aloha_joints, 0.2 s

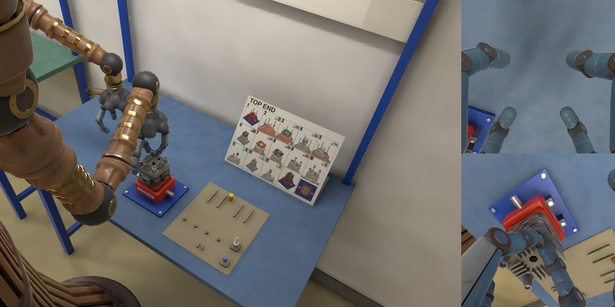R joints -38 14 -4 95 1 -108 100, 497 124 186, 0 0 -100, 52 -85 0, 7, tips 0 -12 179, 115 0 177, -1 15 180, -115 0 177. L joints 72 70 -129 103 57 -60 -43, 499 396 115, 0 0 -100, -1 100 0, 101, tips 0 60 179, 61 0 179, 0 -60 179, -60 0 179. Torso joints 691. Base. Camera 72 -745 1108, 49 52 -69, 78 -62 9
[1.265, 1.217, -2.254, 1.798, 0.996, -1.050, -0.743, 0.52, 0.000, 0.060, 0.179, 0.061, 0.000, 0.179, 0.000, -0.060, 0.179, -0.060, 0.000, 0.179, -0.667, 0.236, -0.063, 1.655, 0.016, -1.888, 1.752, 0.04, 0.000, -0.012, 0.179, 0.115, 0.000, 0.177, -0.001, 0.015, 0.180, -0.115, 0.000, 0.177, 0.691, 0.000, 0.000, 0.000]

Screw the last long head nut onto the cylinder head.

[1.265, 1.217, -2.254, 1.798, 0.996, -1.050, -0.743, 0.52, 0.000, 0.060, 0.179, 0.062, 0.000, 0.179, 0.000, -0.060, 0.179, -0.060, 0.000, 0.179, -0.711, 0.233, -0.012, 1.659, 0.005, -1.878, 2.152, 0.00, 0.000, 0.000, 0.173, 0.115, 0.000, 0.177, 0.002, -0.001, 0.171, -0.115, 0.000, 0.177, 0.691, 0.000, 0.000, 0.000]
